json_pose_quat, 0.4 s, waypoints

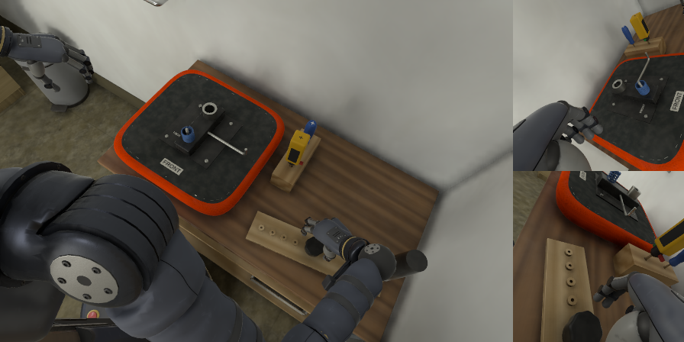R 240 -535 71, 0 0 -100, 71 71 0, 68, tips 15 5 124, 24 88 126, 7 88 125, -10 40 66, -21 39 59. L 440 131 300, 6 -9 -99, -54 84 -10, 61, tips 15 -9 125, 21 -85 126, 4 -85 125, -12 -86 122, -27 -88 109. Base. Camera 22 -361 902, 43 3 -90, 19 -98 6
{"right": {"position": [0.240, -0.535, 0.071], "rotation": [0.002, -0.383, -0.924, -0.001], "gripper": 0.068, "thumb": [0.015, 0.005, 0.124], "index": [0.024, 0.088, 0.126], "middle": [0.007, 0.088, 0.125], "ring": [-0.010, 0.040, 0.066], "little": [-0.021, 0.039, 0.059]}, "left": {"position": [0.440, 0.131, 0.300], "rotation": [0.016, -0.281, 0.958, -0.050], "gripper": 0.061, "thumb": [0.015, -0.009, 0.125], "index": [0.021, -0.085, 0.126], "middle": [0.004, -0.085, 0.125], "ring": [-0.012, -0.086, 0.122], "little": [-0.027, -0.088, 0.109]}, "base": [0.000, 0.000, 0.000]}

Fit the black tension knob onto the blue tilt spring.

{"right": {"position": [0.240, -0.535, 0.045], "rotation": [0.002, -0.383, -0.924, 0.000], "ring": [-0.010, 0.041, 0.066], "little": [-0.022, 0.039, 0.059]}, "left": {"position": [0.441, 0.131, 0.300], "index": [0.021, -0.086, 0.126]}}
